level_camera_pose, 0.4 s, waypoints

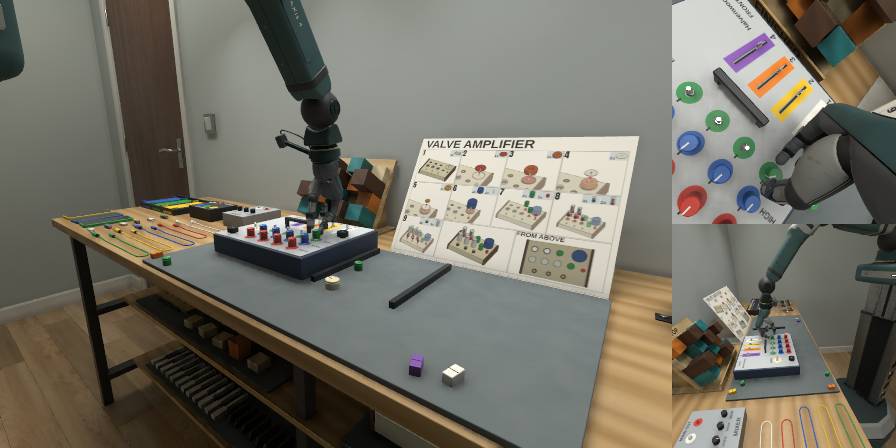R -43 178 730, -28 87 -40, 50 49 72, 11, tips 15 28 125, 15 66 126, 7 44 74. Base. Camera 266, 0 23 97, 100 1 0
R489545432472587460550549572011t500500500i500500500m500500500 B500500500

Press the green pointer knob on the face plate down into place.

R489545431472587460550549572012m500501500
